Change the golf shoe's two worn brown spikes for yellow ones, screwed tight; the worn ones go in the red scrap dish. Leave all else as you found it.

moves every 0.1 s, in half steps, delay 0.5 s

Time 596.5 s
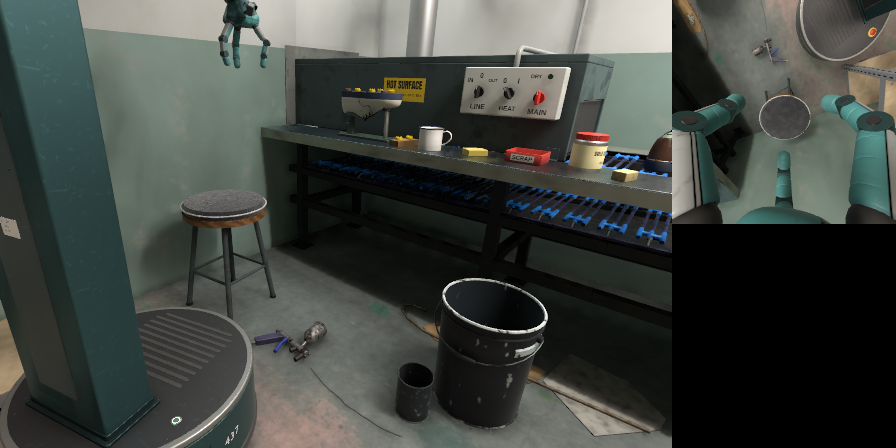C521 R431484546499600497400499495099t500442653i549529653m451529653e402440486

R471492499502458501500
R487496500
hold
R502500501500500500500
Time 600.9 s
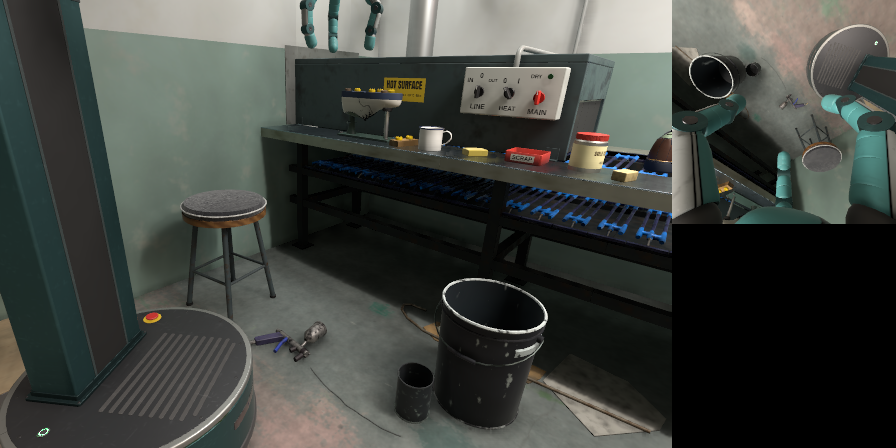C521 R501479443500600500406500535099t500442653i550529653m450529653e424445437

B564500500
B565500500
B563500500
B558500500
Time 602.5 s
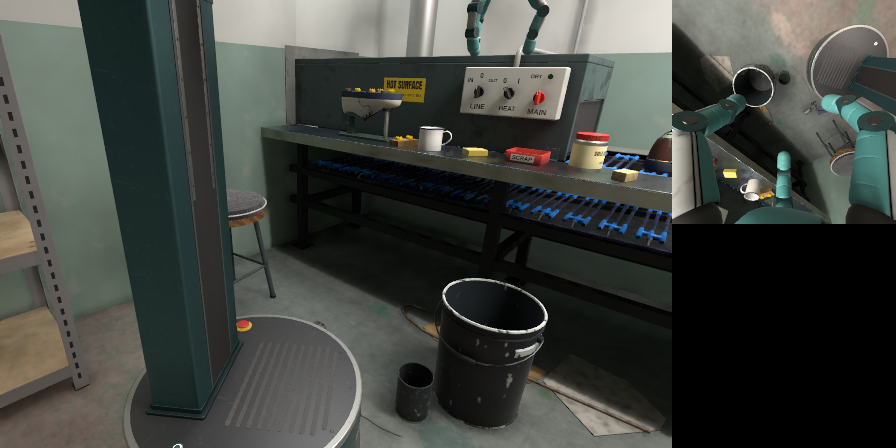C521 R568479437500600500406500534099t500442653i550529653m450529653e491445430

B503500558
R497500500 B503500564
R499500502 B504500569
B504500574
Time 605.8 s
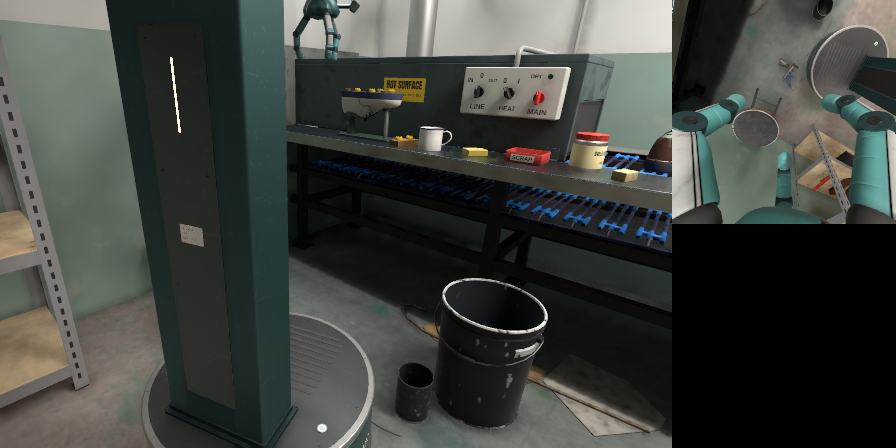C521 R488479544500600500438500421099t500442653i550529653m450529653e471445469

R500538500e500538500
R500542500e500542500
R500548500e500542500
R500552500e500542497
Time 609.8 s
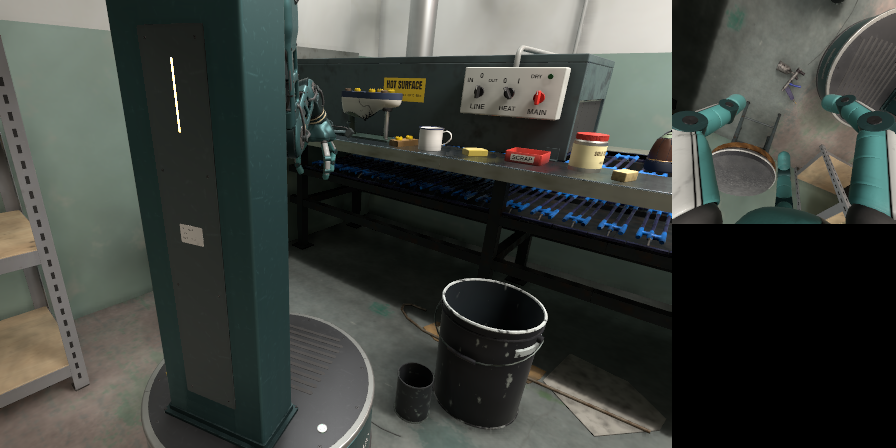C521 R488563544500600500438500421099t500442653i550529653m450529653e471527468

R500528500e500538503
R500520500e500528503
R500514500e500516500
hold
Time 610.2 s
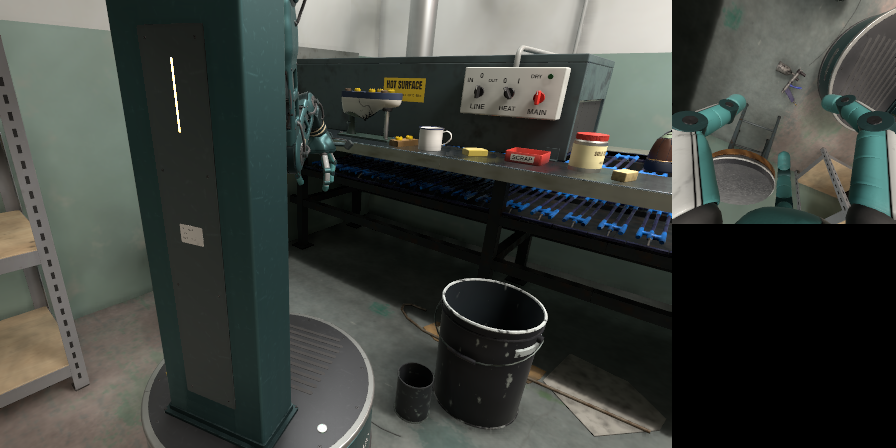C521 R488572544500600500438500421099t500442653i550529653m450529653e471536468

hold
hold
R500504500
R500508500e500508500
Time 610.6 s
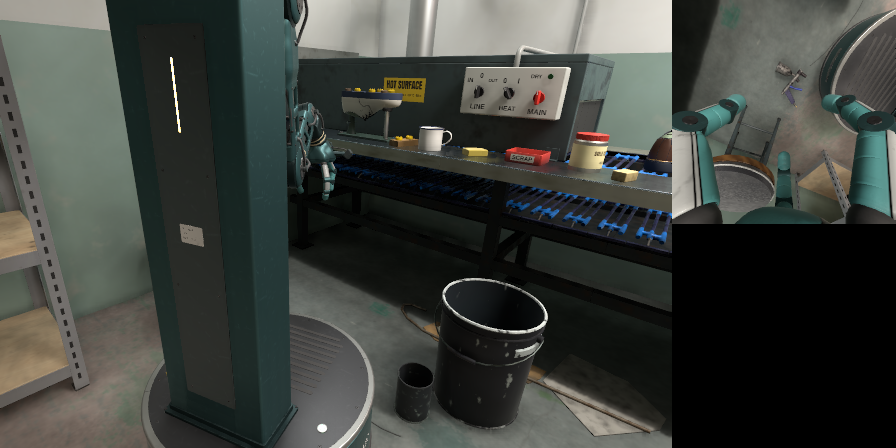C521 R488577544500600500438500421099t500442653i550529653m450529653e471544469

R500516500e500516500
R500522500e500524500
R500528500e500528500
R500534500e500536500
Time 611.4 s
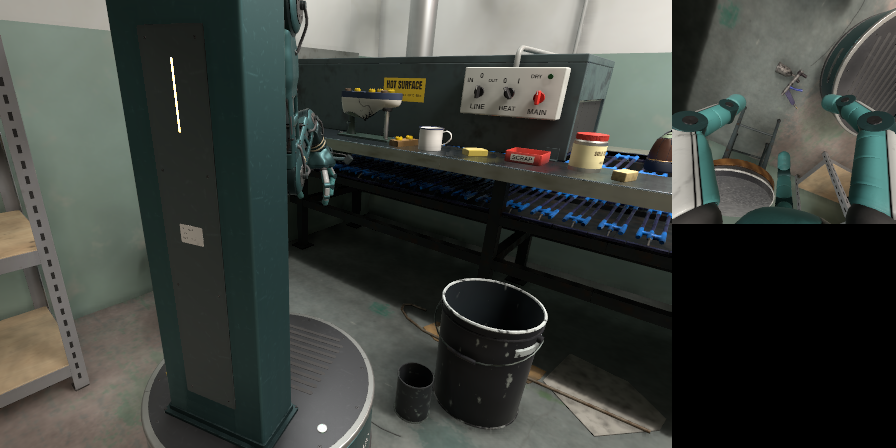C521 R488582544500600500438500421099t500442653i550529653m450529653e471548469

R500548500e500544497
R500544500e500542500
R500542500e500542500
R500542500e500542500
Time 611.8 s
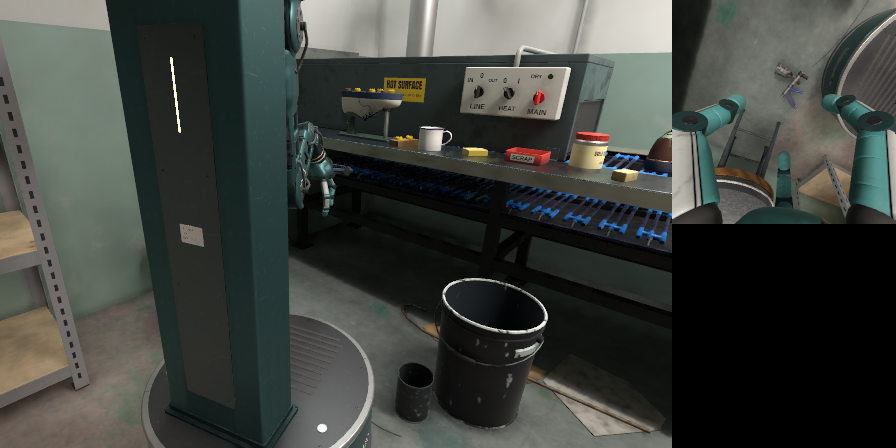C521 R488592544500600500438500421099t500442653i550529653m450529653e471556469

R500542500e500542500
R500540500e500542500
R500542500e500542500
R500540500e500542500
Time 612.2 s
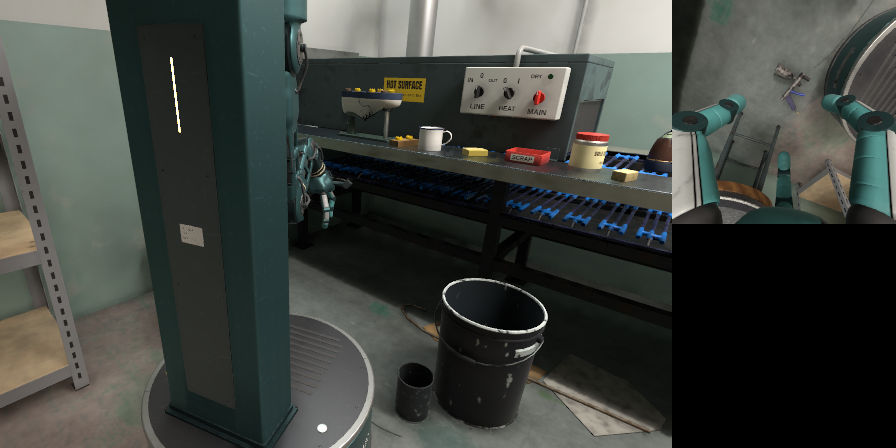C521 R488602544500600500438500421099t500442653i550529653m450529653e471565468

R500540500e500542500
R500542500e500542500
R500542500e500542500
R500542500e500542500
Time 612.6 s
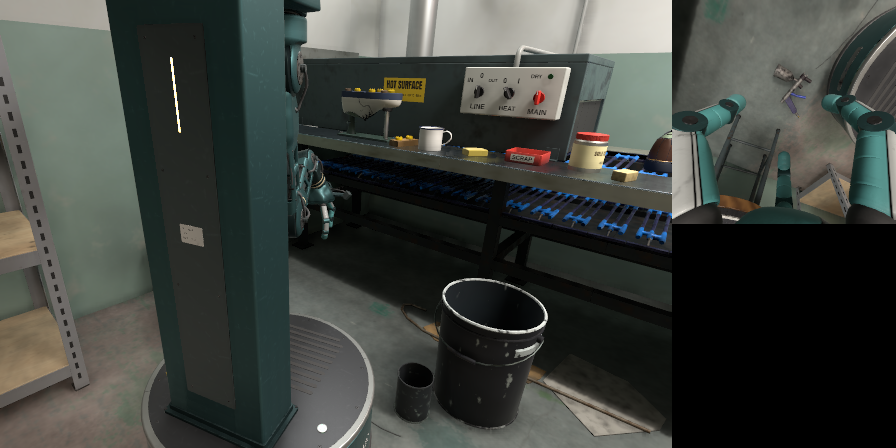C521 R488610544500600500438500421099t500442653i550529653m450529653e471574468

R500544500e500542500
R500542500e500542500
R501540498e500542500
R500540500e500542500
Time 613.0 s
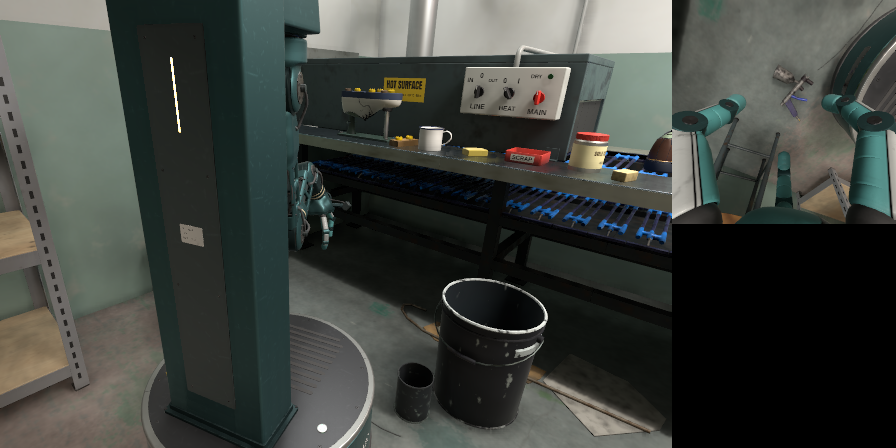C521 R488619544500600500438500421099t500442653i550529653m450529653e471583468

R500544500e500542500
R500542500e500542500
R500542500e500542500
R500540500e500542500
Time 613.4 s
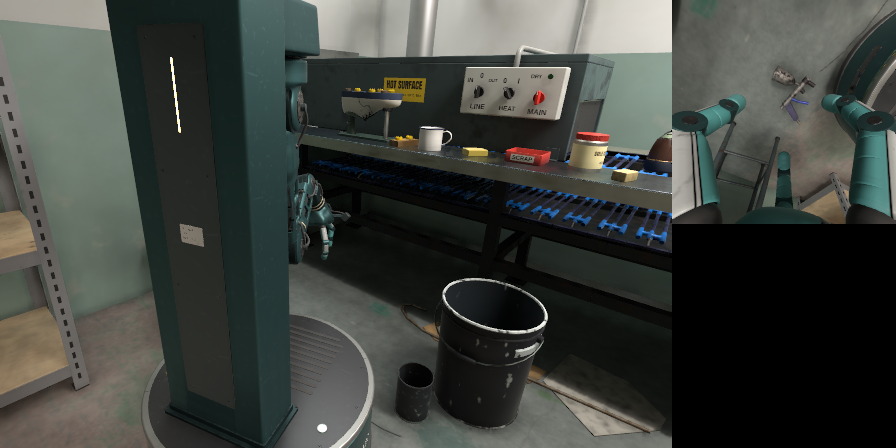C521 R488629544500600500438500421099t500442653i550529653m450529653e471592468

R500542500e500542500
R500542500e500542500
R500542500e500542500
R500542500e500542500
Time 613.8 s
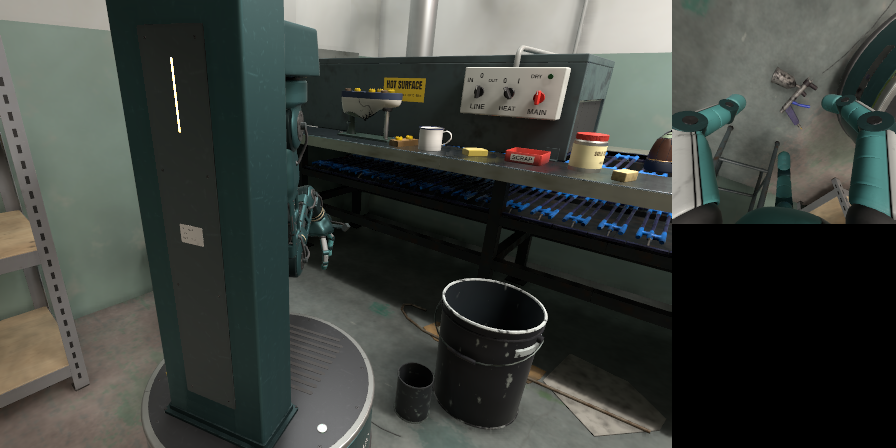C521 R488637544500600500438500421099t500442653i550529653m450529653e471601468

R500540500e500542500
R500540500e500542500
R500540500e500542500
R500542500e500542500
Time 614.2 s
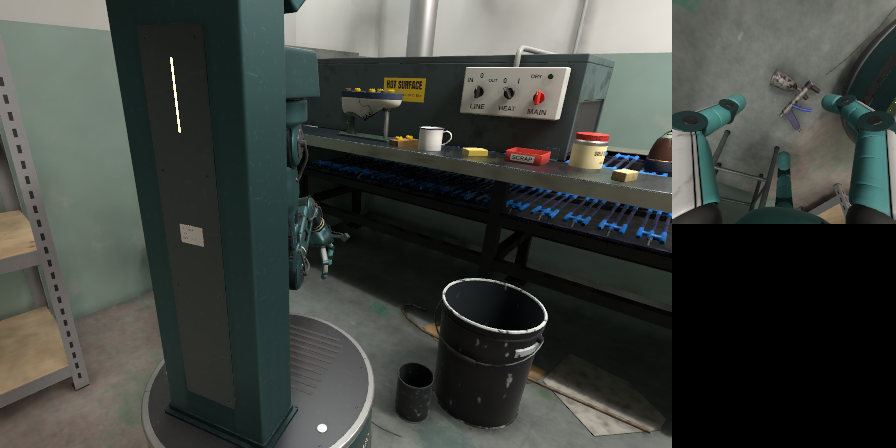C521 R488647544500600500438500421099t500442653i550529653m450529653e471611468

R500542500e500542500
R500542500e500542500
R500540500e500542500
R500536500e500542503
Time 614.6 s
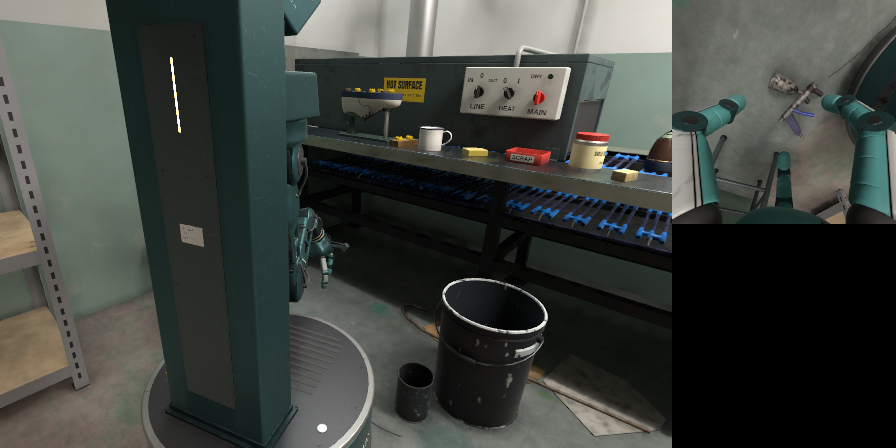C521 R488656544500600500438500421099t500442653i550529653m450529653e471620468

R500530500e499542504
R500522500e500530503
R500514500e500516500
R500508500e500506500
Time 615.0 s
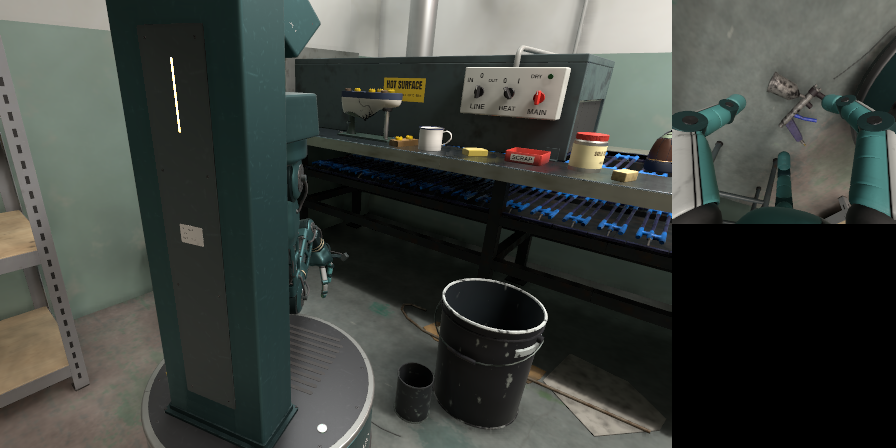C521 R488665544500600500438500421099t500442653i550529653m450529653e471629468

hold
hold
R500504500
R499522502500498500500
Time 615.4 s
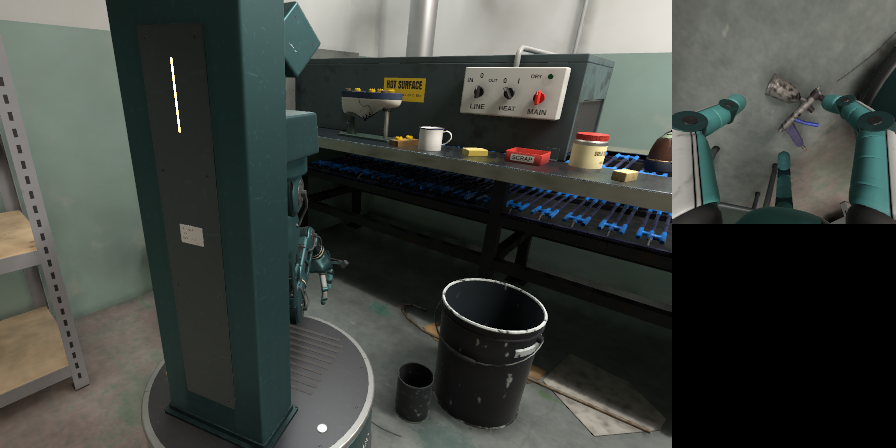C521 R488671544500600500438500421099t500442653i550529653m450529653e471637469

R498540503
R496554505500496500500
R497564508500492500500
R497576508500490500500
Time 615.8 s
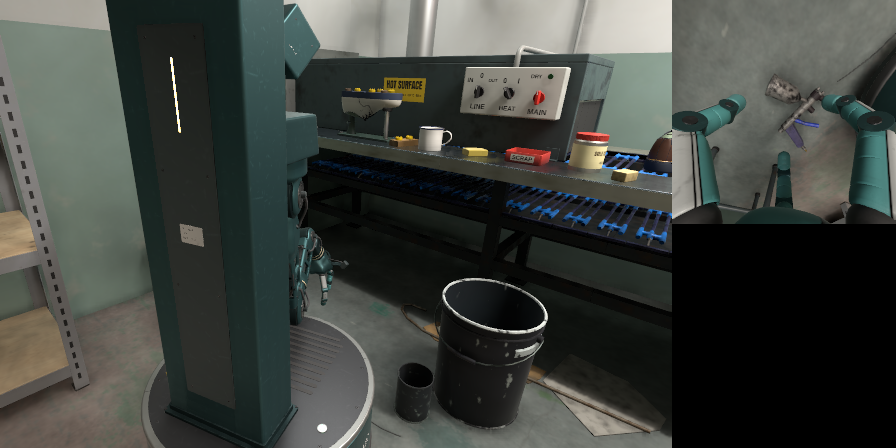C521 R488671544500600500438500421099t500442653i550529653m450529653e471638469

R495582506500492500500
R496584505500492500500
R498582503502492501500
R499574502
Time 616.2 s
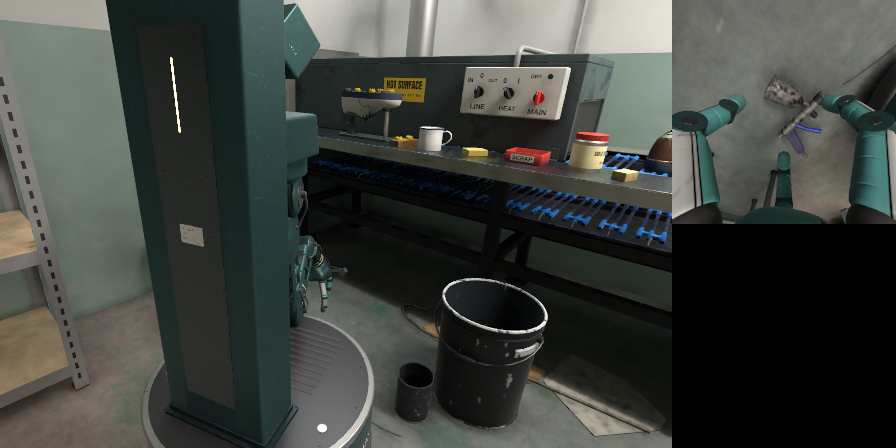C521 R488680545500600500440500420099t500442653i550529653m450529653e471638467

R499564502
R500552503501500498500
R500542500
R500528500
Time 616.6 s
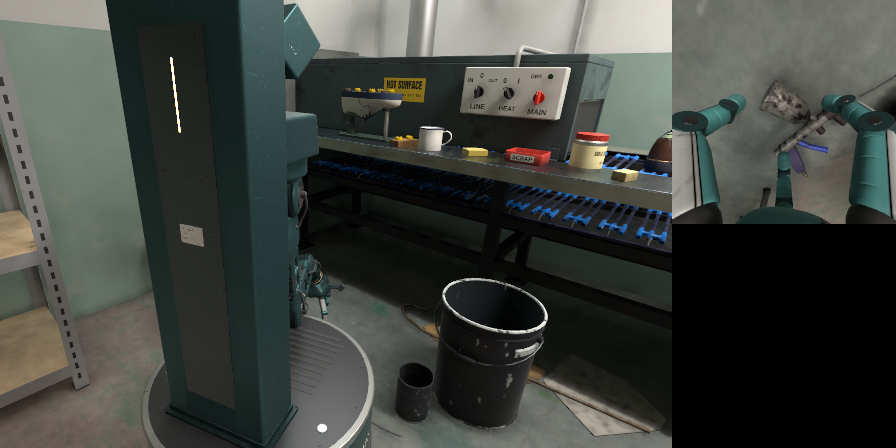C521 R487696546500600499445499417099t500442653i550529653m450529653e471638466

R500512500
hold
R500500500
hold
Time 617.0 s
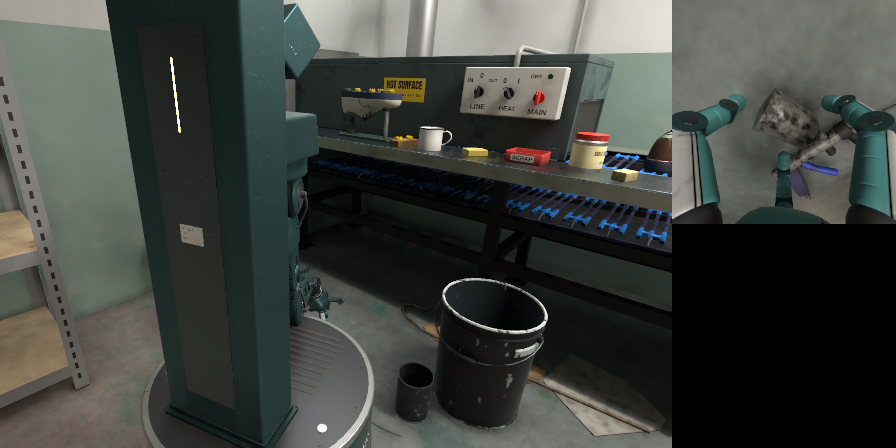C521 R487711546500600499447500415099t500442653i550529653m450529653e471638468

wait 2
R500502500
Re500488503
R500500500e501480506
Re501484506
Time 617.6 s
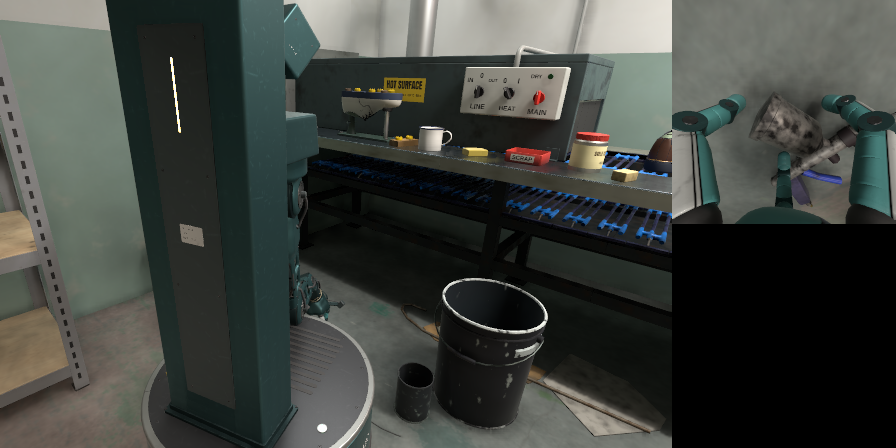C521 R487714546500600500447500415099t500442653i550529653m450529653e471638469

hold
hold
hold
R500504500
R500510500t500503500i498499500m502499500
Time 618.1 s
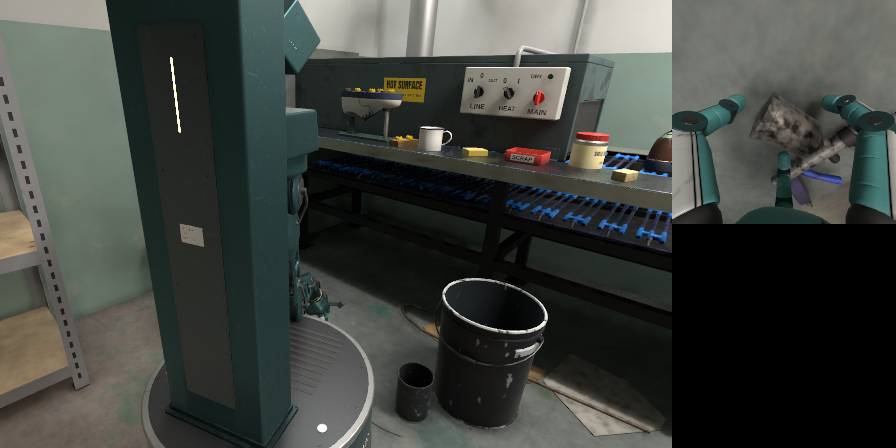C521 R487714546500600500447500415099t500442653i550529653m450529653e471636469

Rt500508500i493496500m507496500
R501504498t500511500i490494500m510494500
Rt500510500i490494500m510494500
Rt500511500i490494500m510494500
Rt500508500
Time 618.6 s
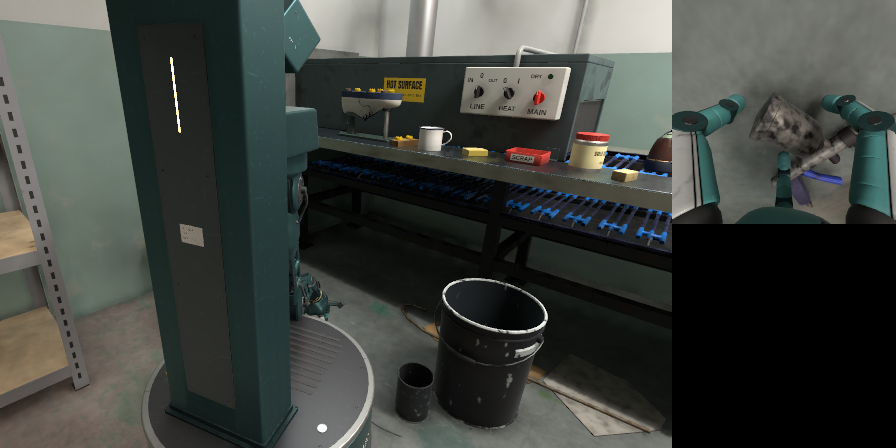C521 R487714546500600500447500415099t500442653i550529653m450529653e471635470

Rt500506498i492496498m508496498
Rt500513496i484491495m516491495
Rt500520494i477487491m525486491
Rt500520495i478487492m524486491
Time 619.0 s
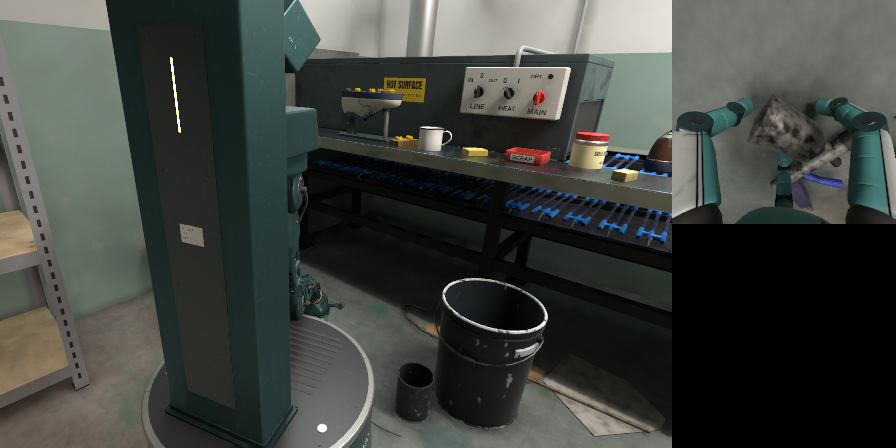C521 R487715546500600500447500415078t500453653i541524653m459524653e471635470

Rt500518495
hold
hold
Ri478488491
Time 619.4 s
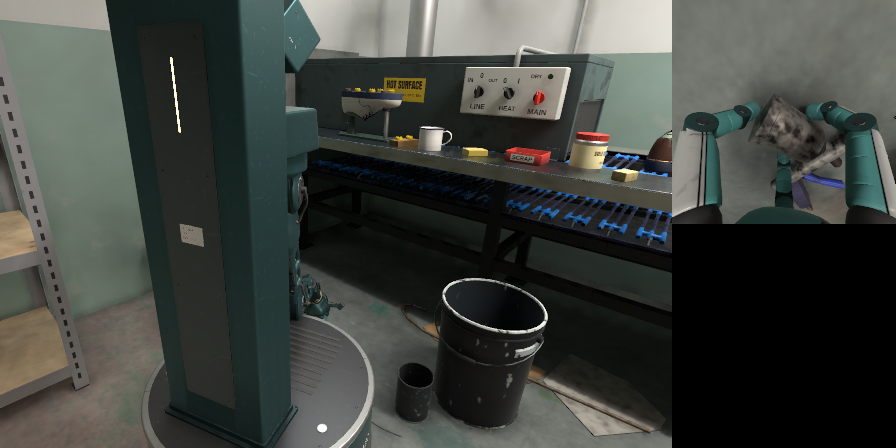C521 R487715546500600500447500415061t500460652i532518651m466520652e471635470

hold
R499496502
hold
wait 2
R500484500
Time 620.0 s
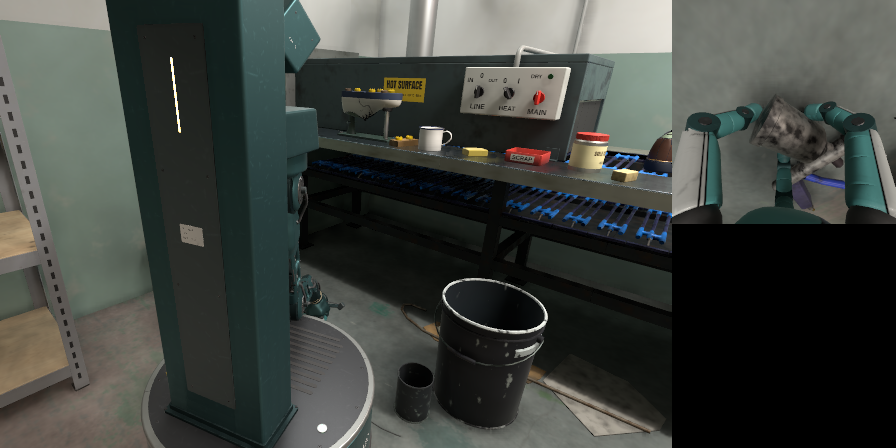C521 R487715546500600500447500415058t500463652i531518651m467519652e471635470

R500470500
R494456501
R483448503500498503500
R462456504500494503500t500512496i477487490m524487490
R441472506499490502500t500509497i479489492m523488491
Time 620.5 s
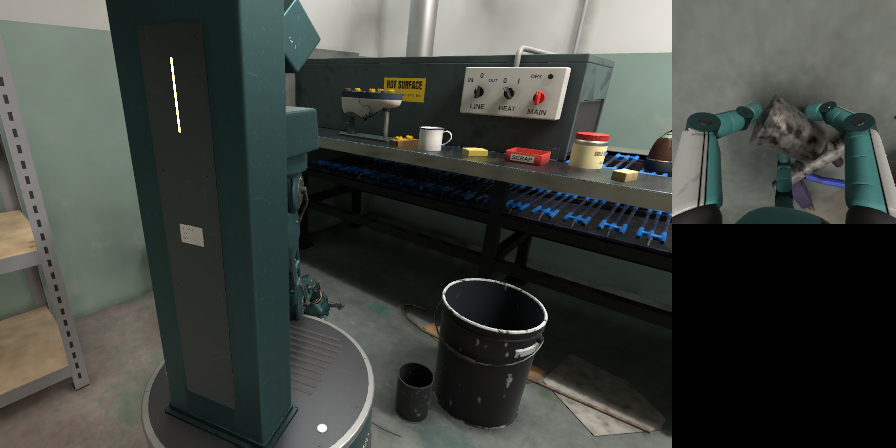C521 R487715546500600500447500415058t500463652i531518651m467519652e471635470

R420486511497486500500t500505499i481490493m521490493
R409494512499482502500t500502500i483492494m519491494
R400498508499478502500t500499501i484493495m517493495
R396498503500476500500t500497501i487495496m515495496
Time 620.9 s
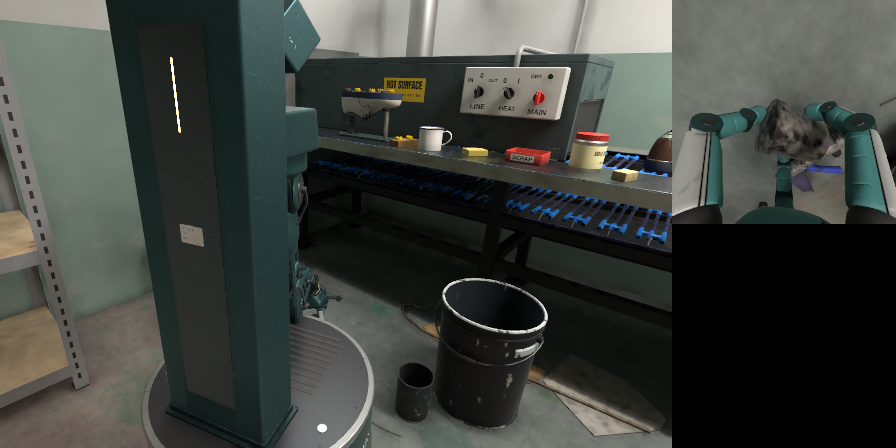C521 R485706547500600501448501415054t500468650i531518651m467519652e471635467

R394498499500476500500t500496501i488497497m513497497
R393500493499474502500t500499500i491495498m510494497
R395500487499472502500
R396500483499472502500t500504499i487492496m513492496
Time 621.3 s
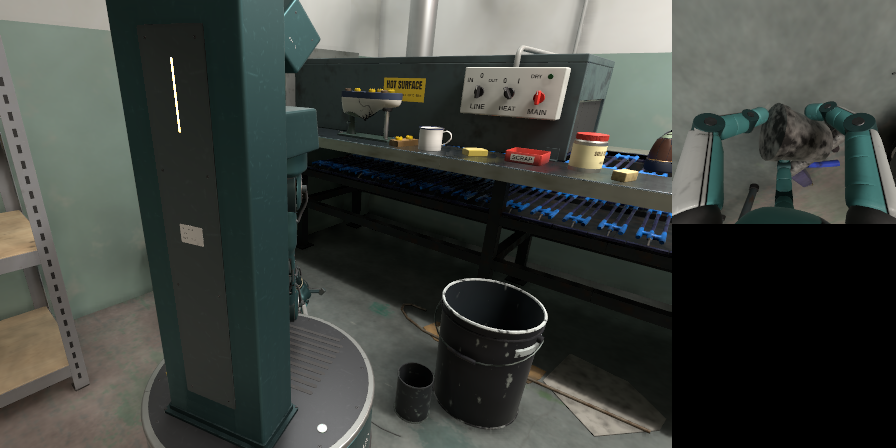C521 R467704549500600500458500409053t500471650i532518651m467519652e468635468

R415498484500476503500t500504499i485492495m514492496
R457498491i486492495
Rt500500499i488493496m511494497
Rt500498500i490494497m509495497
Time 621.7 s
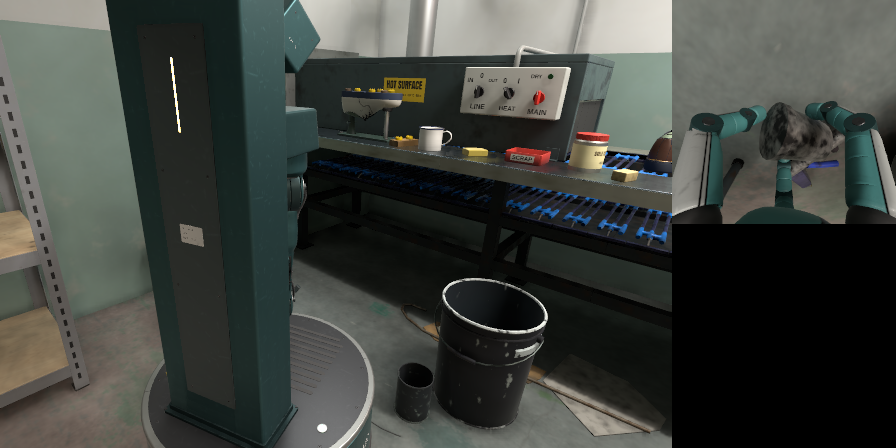C521 R444704548501600500476500403056t500468651i533519652m467519652e463635470

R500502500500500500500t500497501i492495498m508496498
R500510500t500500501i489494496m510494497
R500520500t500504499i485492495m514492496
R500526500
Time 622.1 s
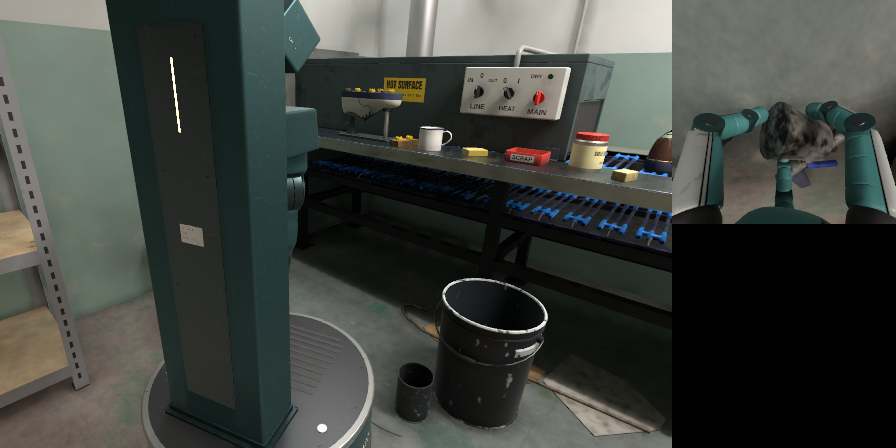C521 R430704546500600501489501401054t500470650i533519652m468519652e459634470

R500520500t500495502i498499500m501499501
R499508502498500499500t500493503
Ri497498500
Ri495497500m503498500
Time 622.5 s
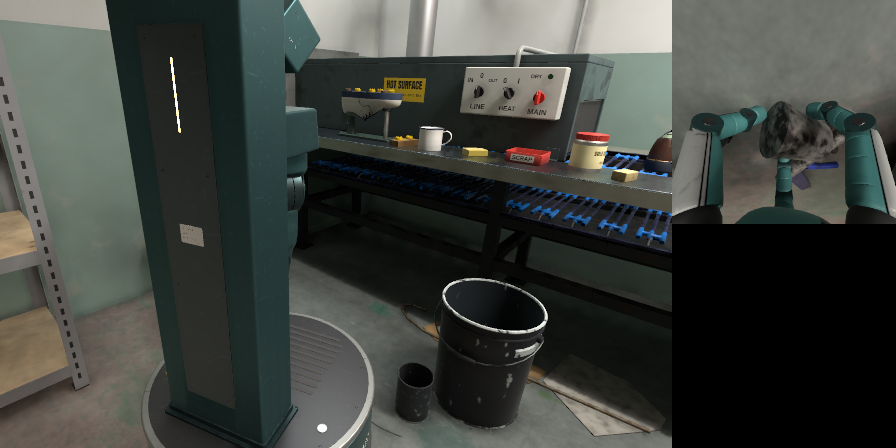C521 R430706546500600501489501401055t500469651i533519652m468519652e459634470

R501498498i495497499m504498499
Ri494497499m505497499
Rt500500499i494496498
Rm506497498
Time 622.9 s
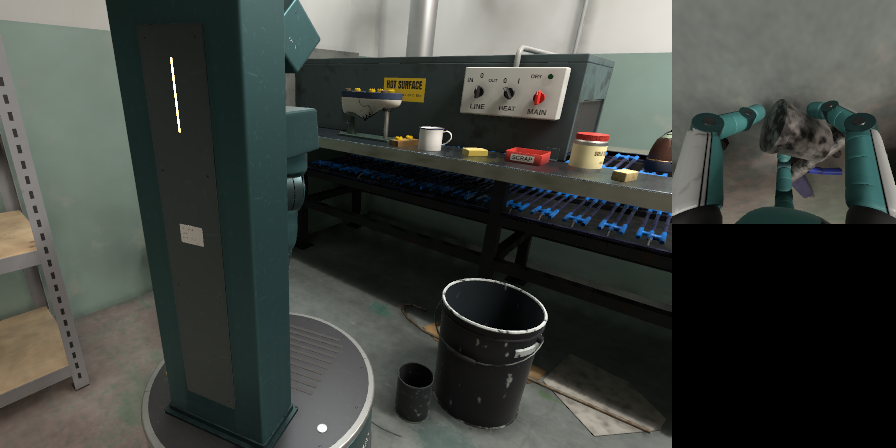C521 R430709546500600500488500401060t500465652i534520653m466520653e458634472

R500504500i493496498m506496498
R500514500i493496498m507496498
R500518500i492495498m507496498
R500518500
R499516502i491495497m508495497
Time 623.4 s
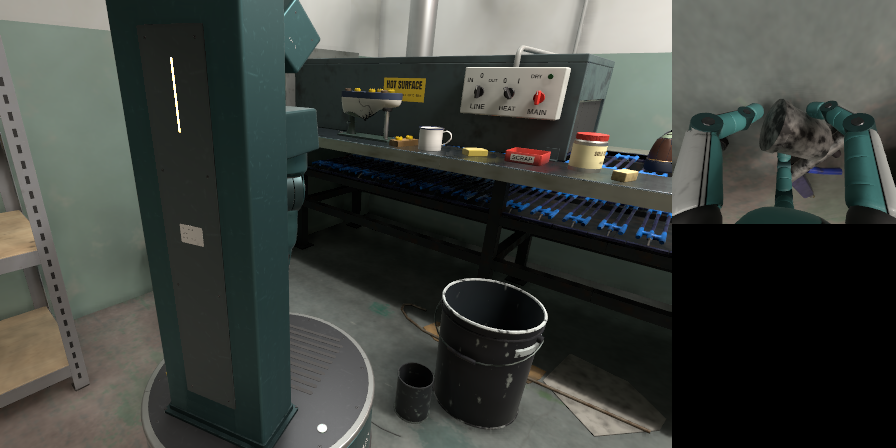C521 R430709546500600500489500401060t500464652i534519653m466519653e458634472

R500512500
R500508500t500494501i497498498m503498498
Rt500488500i503502498m497502498
Ri505503498m495503498
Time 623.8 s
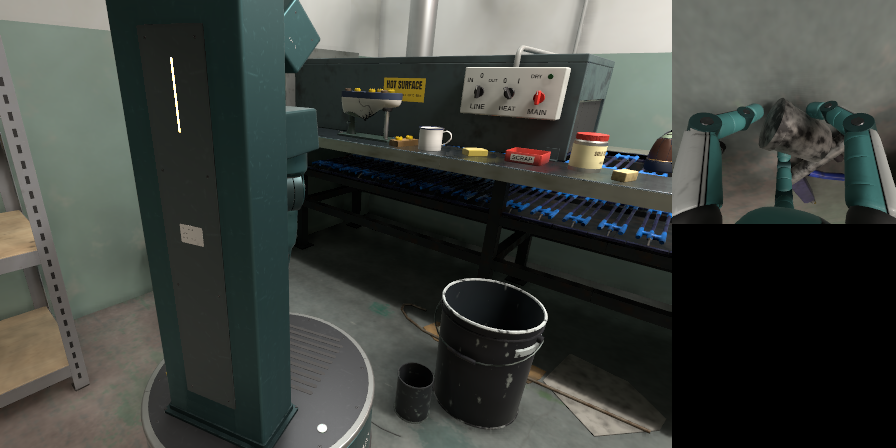C521 R430712546500600500489500401059t500464652i534519653m467519653e458633473

Rt500494500i505503499m494503499
Ri505503500m495503500
Ri504502501m496502501
hold
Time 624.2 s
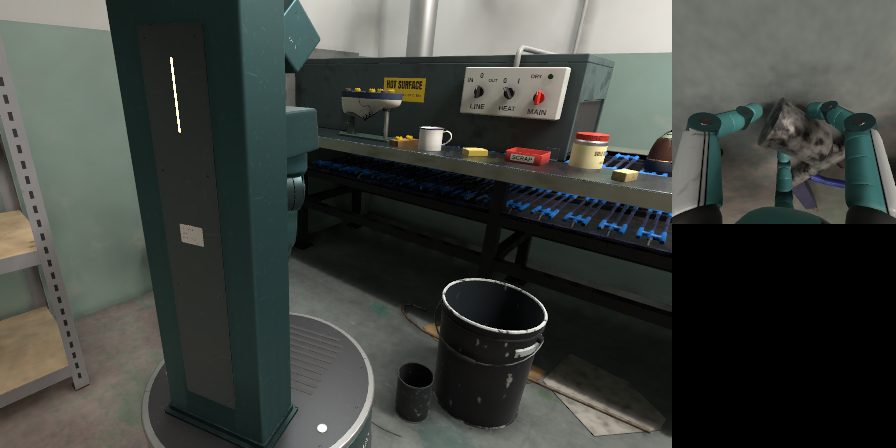C521 R430715546501600500489500401062t500460653i534519652m466520652e457633474

Ri502501501m499501501
hold
hold
hold
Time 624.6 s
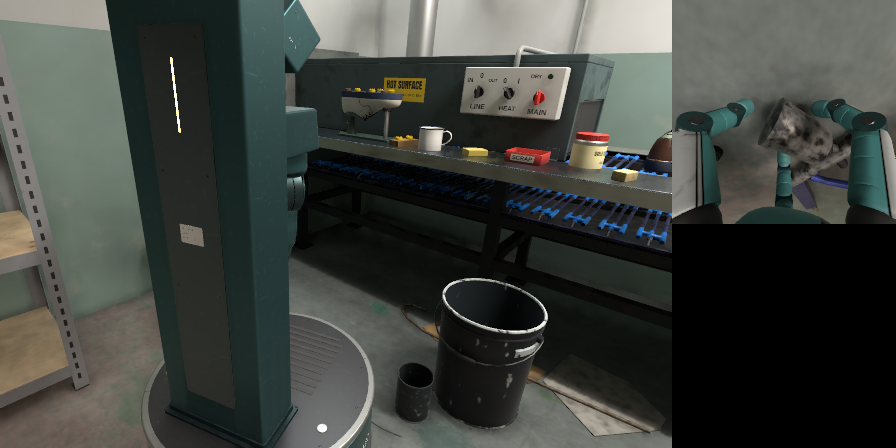C521 R430715546500600500489500401077t500452652i539523651m460523651e457633474

hold
R500502500
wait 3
R495500494500498500500
R491500488500496500500
R491500486
R492500487500498500500
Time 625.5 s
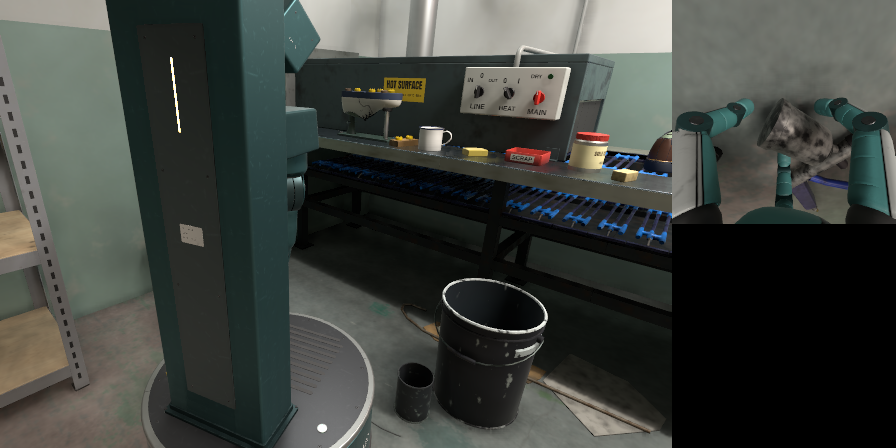C521 R431715546500600500489500401080t500452653i542524652m458524652e457633474

R496500492500498500500
hold
hold
Rt500503500i498499500m502499500
Rt500509500i493496500m507496500
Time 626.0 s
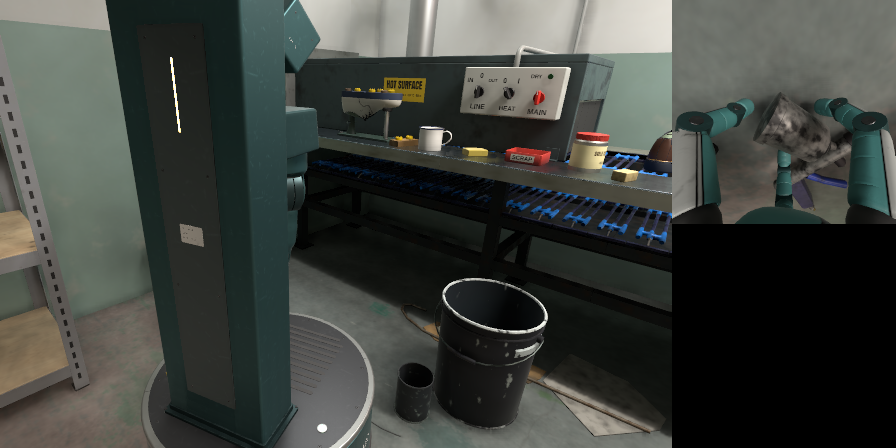C521 R429715544500600500490500400080t500452653i542524652m458524652e457633473

Rt500512500i490494500m510494500
Rt500512500i490494500m510494500
Rt500501500i499499500m501500500
Rt500510497i486492496m511494497
Rt500520492i473484489m523487490
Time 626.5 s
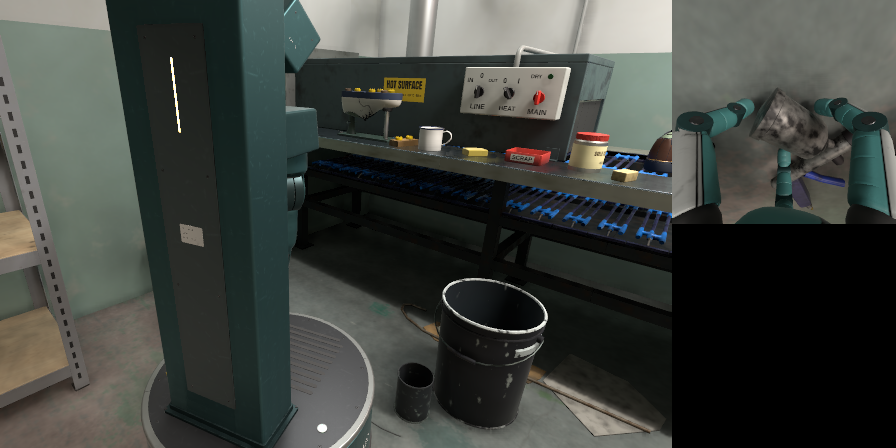C521 R428715543500600500491500400080t500452653i542524652m458524652e457634472

Rt500528489i465480483m531482484
Rm529483485
Rt500525490
hold
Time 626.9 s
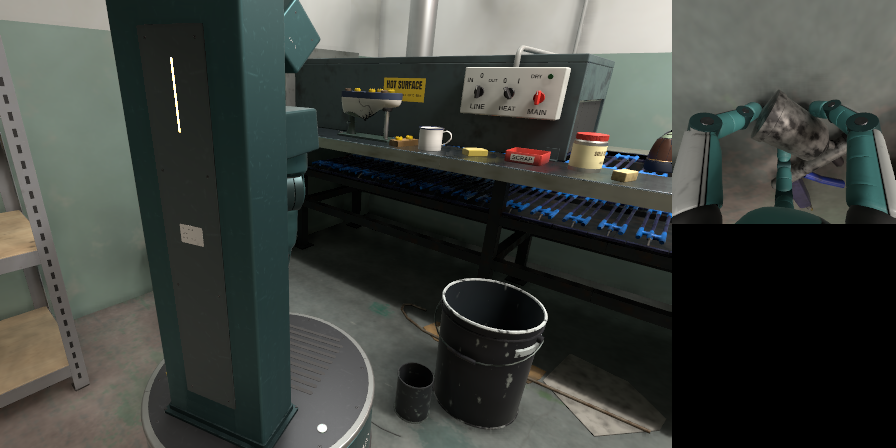C521 R429715543500600500491500400062t500461653i536521653m468518652e457634472

Rm528484486
Rt500524491
hold
hold
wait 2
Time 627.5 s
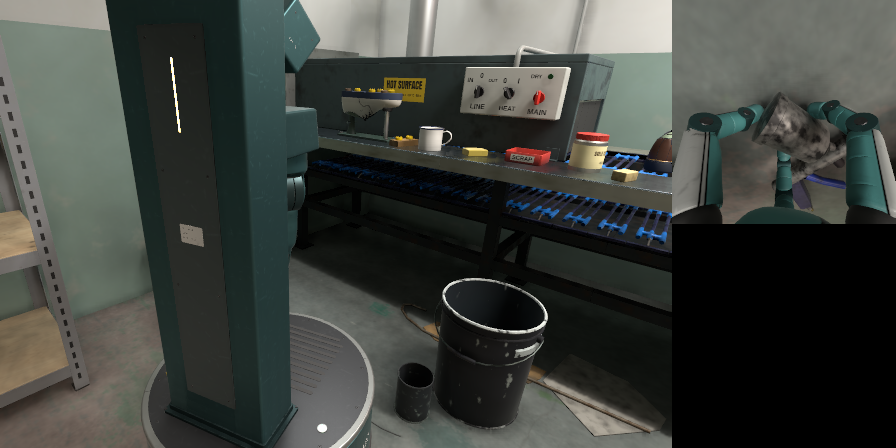C521 R429716543500600500491500400056t500465651i534520652m471517651e457633472

hold
R498484499m528485486
R495470496i466480483m528485486
R482464494499496502500m529485485
R464466491499494502500t500523491m529485485
R447476484499490502500m529485485
R432486477499486502500m529486485
R421494469499482502500m529486485
R415496464499478502500t500522492i465481483m529486485
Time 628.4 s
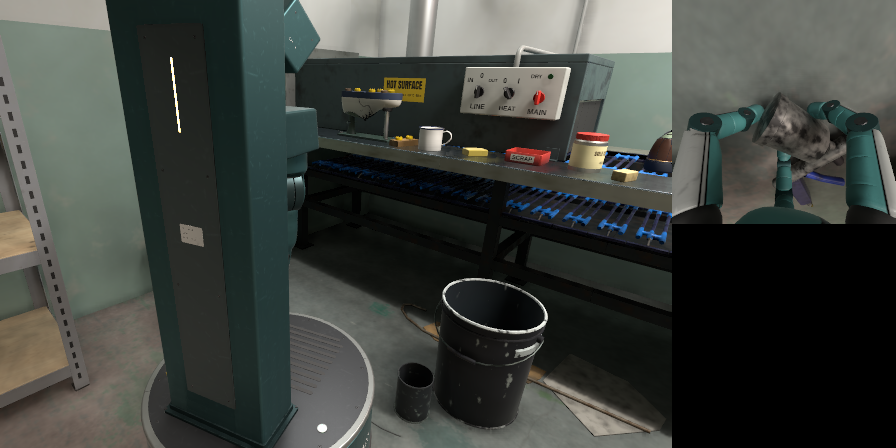C521 R428713542501600500491500400056t500465651i534520652m471517651e458634470

R409498458499474502500m529486485
R407498451499470502500i465481483m530486485
R406498446499468502500i465481483m530486485
R410498441496468502500i465481483m530486485
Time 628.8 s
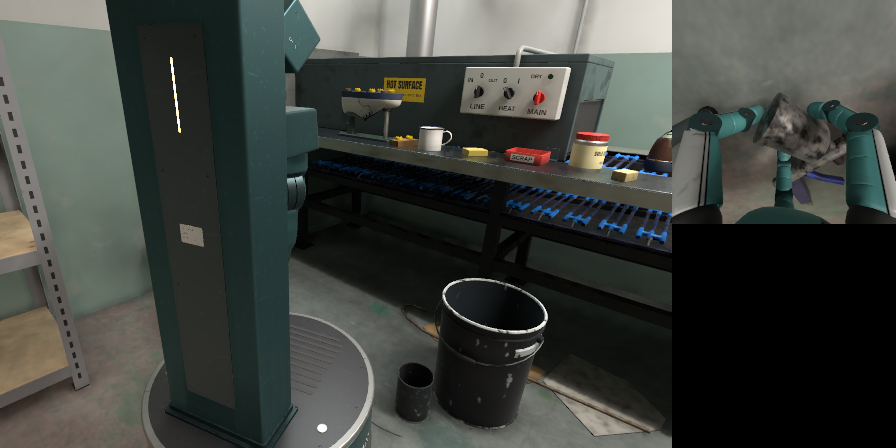C521 R420708540500600500497500400055t500466651i534520652m471517651e455634470

R415496437496466502500i465481483m530487485
R418496432497466500500i465481483m530487485
R421496429499468502500i465481483m530487485
R424498424498468503500i465481483m530487485
